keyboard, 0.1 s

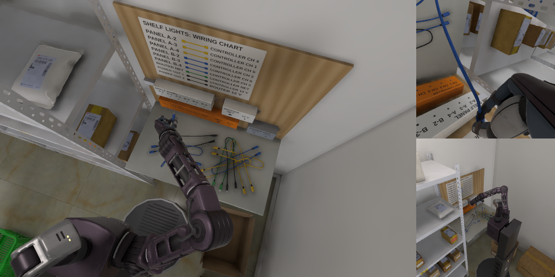R -130 773 343, 33 45 83, -90 40 14, 2, tips 12 27 104, 15 46 106, 5 38 53, -9 36 47, -18 35 43. Base. Camera 1977, 1 94 33, 100 -1 0

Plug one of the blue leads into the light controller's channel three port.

> d9 r24 s9 i2 e1 l1 x2 thumb 0 2 0 index 0 -2 0
